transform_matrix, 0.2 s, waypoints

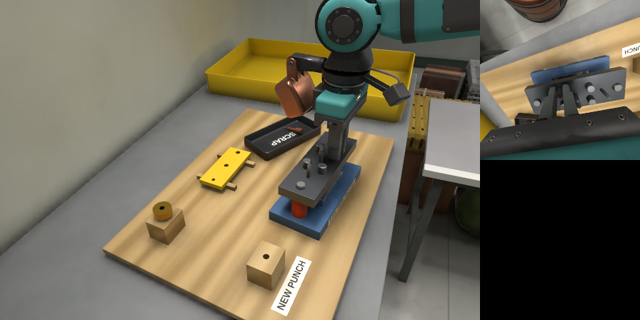R 658 47 116, -1 0 -100, 2 100 0, 13. Camera 511 548 480, 46 -65 -60, -84 -54 -6
matrix: -1.000 0.020 -0.011 0.658 0.020 1.000 -0.003 0.047 0.011 -0.003 -1.000 0.116; gripper: 0.013

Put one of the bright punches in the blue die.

matrix: -1.000 0.020 -0.009 0.658 0.020 1.000 -0.004 0.047 0.008 -0.004 -1.000 0.115; gripper: 0.009
